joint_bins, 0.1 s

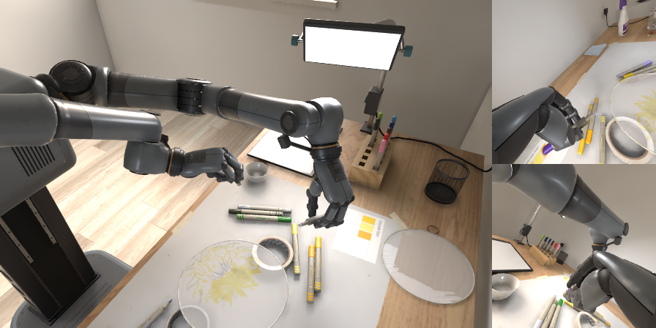R joints 126 9 -104 92 -146 50 -53, 491 291 139, 40 39 -83, 74 40 54, 2, tips 17 37 123, 24 56 125, 6 55 124, -14 43 56. L joints 61 52 -37 66 84 -74 -5, 714 279 124, -18 -13 -98, -88 46 10, 9, tips 17 -33 123, 24 -58 125, 6 -59 124, -13 -42 57. Torso joints 503. Camera 831 -209 686, -40 65 -64, 86 50 -2

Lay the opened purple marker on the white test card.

119 121 130 113 126 113 120 0 128 128 128 128 128 128 128 128 128 128 128 128 129 125 124 120 118 136 135 0 128 128 128 128 128 128 128 128 128 128 128 128 128
